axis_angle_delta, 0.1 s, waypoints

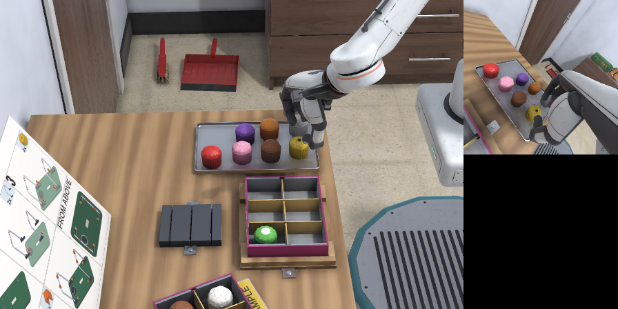R 483 98 58, 6 0 -100, 39 -92 2, 28, tips 23 32 155, 24 101 157, 9 62 105, -14 57 94, -30 55 85. Camera 620 1340 1051, 1 -76 -64, -100 1 -2

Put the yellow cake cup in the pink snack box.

position: 0.0 0.0 -1.5; rotation: -0.70 0.48 0.53 0.1; gripper: 2.9; thumb: -0.1 -0.1 0.1; index: -0.1 0.1 0.0; middle: 0.0 0.0 0.0; ring: 0.0 0.1 -0.1; little: 0.1 0.0 -0.1
